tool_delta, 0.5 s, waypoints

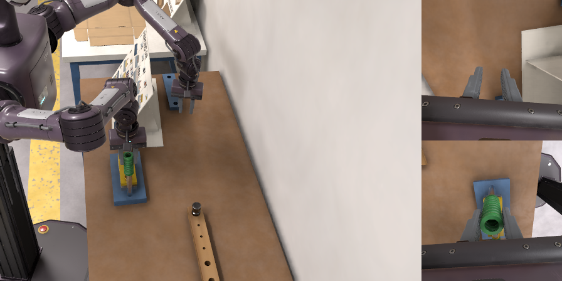R -161 1200 1104, 0 100 0, -98 0 -21, 31. L 14 1250 1418, 0 100 0, -100 0 8, 29. Base. Camera 1401, 6 70 71, 100 -8 0

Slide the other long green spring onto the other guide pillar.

R500500556500500500469 L500500500
